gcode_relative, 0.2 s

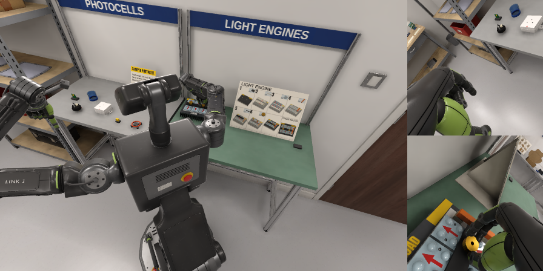R 522 -461 80, -7 -9 -99, -63 -77 12, 16, tips 8 30 124, 25 62 126, 6 61 125, -10 42 56, -22 42 51. L 379 332 334, -1 0 -100, -95 -32 1, 36, tips 15 -12 124, 15 -82 125, 6 -43 74, -10 -40 66, -22 -39 59. Base. Camera -421 117 870, 60 -38 -70, -49 -87 5

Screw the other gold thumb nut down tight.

T1 G91 G1 X0.0 Y0.0 Z0.0 A0.0 B0.0 C0.0 S2.6
T1 M100 (thumb) -13.2 -19.3 5.6
T1 M100 (index) 3.2 10.6 3.5
T1 M100 (middle) 0.8 9.0 3.5
T1 M100 (ring) 0.2 -1.6 0.1
T2 G91 G1 X0.0 Y0.0 Z0.0 A0.0 B0.0 C0.0 S36.1
